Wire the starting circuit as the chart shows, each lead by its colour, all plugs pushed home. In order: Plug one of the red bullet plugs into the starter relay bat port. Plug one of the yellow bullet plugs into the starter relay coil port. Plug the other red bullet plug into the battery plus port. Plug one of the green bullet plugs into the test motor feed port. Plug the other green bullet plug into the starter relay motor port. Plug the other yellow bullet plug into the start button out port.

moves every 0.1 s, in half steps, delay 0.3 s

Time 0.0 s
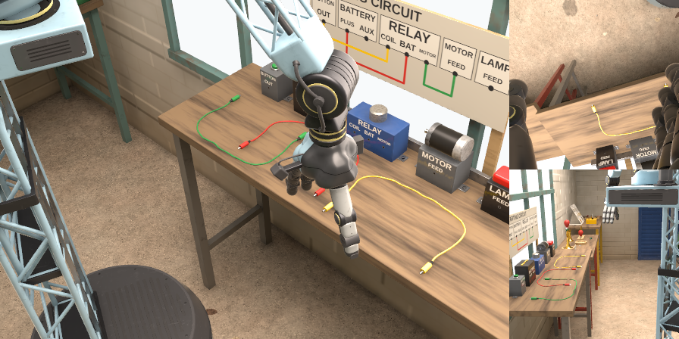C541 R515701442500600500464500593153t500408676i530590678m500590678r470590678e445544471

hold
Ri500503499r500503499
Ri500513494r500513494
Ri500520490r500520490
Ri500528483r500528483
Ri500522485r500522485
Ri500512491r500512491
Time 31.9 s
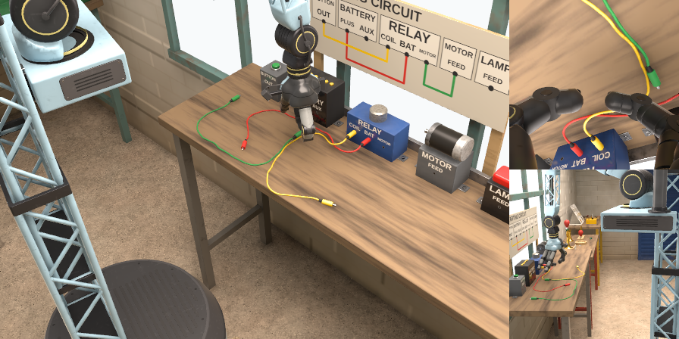C541 R503757574502600492507508599023t500476658i530622659m500522660r470625657e478575579

R404502518504590498500
R404502518504590496500
R404502518504590496500
R407506518504590496500e517506470
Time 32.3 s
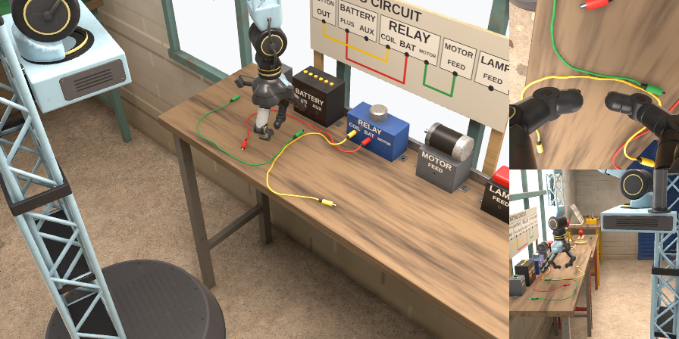C541 R483758578499600495567504574023t500476658i530622659m500522660r470625657e475573583

R433514523502580496500e524520468
R463522526500568496500
R495530530500550498500
R513530528502532498500
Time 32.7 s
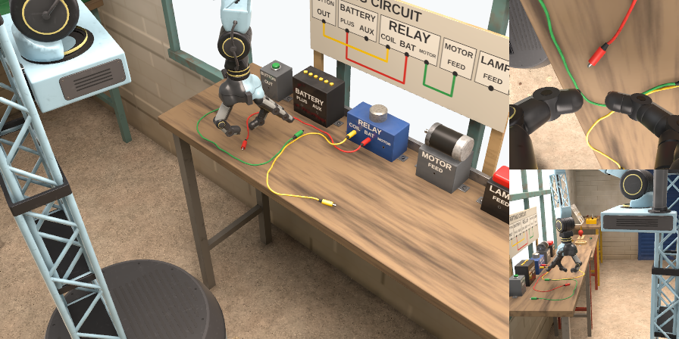C541 R467759581501600497596500528023t500476658i530622659m500522660r470625657e478575579

R516520518502514500500
hold
R502500502500500500500
hold
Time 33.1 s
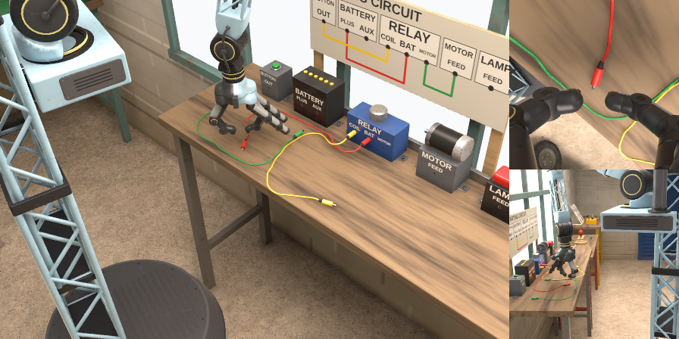C541 R468765586501600497600499501023t500476658i530622659m500522660r470625657e481581580

hold
R503518510500504500500t500502500i500502498m500498500
R506538521500508500500t500505500m500495500
R505548525500510500500t500504498i500501499m500493497r500498501
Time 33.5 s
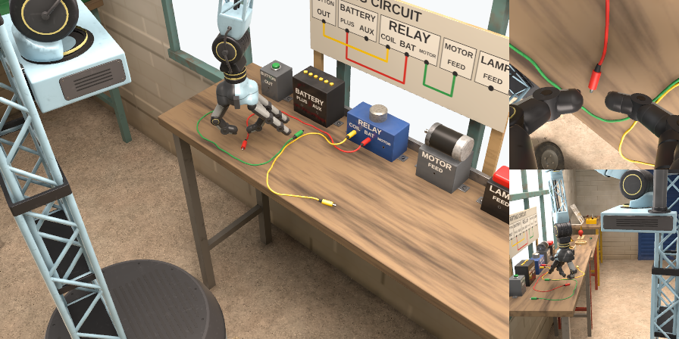C541 R468765587501600497600499501023t500476658i530622659m500522660r470625657e481581580

R506546519502508500500t500500501i500503497m500499500r500499500
R501538508t500499500m500499500r500501499
R502528502t500505498i500501499m500491496r500498502
R502516502t500501500i500503497m500500501r500501499
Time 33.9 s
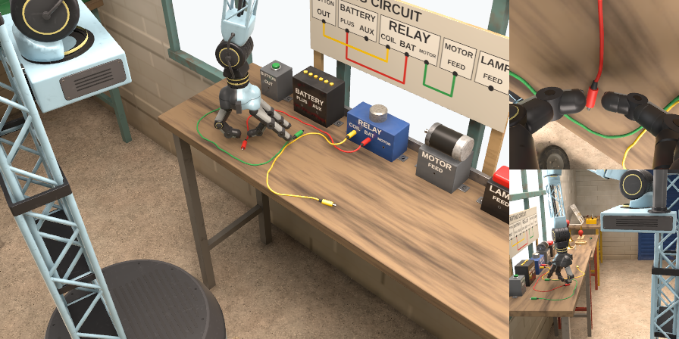C541 R469773591501600497600499495015t500479657i530621660m500517659r470623658e484590583

R500506500t500502499m500497499r500500501
Rt500499502i500503497m500504503r500502499
Rt500500501i500503497
Ri500505496m500500501
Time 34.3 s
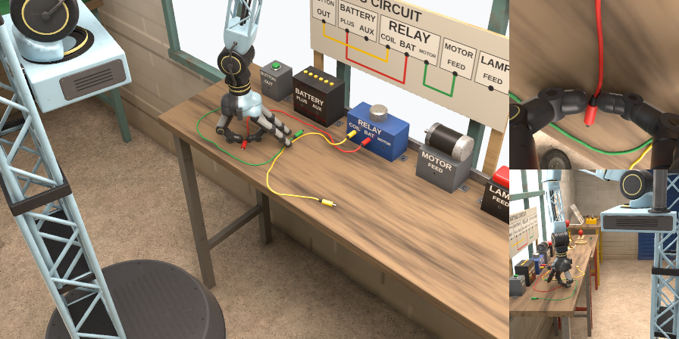C541 R469777592501600498600499494011t500481657i530621661m500514659r470624658e486594582

Rt500504500m500495500
Rt500505500i500504496
Rm500495500
Rt500501500m500495500
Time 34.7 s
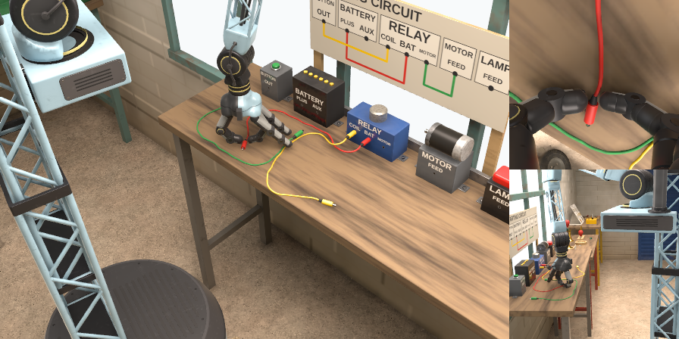C541 R469777591501600498600499495010t500481657i530622660m500514660r470623658e486594582

Rt500503498i500502498m500493496r500500499
Rt500508495i500499501m500485491r500497503
Rt500515492i500495504m500478485r500493505
R498496500t500513493i500493505m500481488r500492506
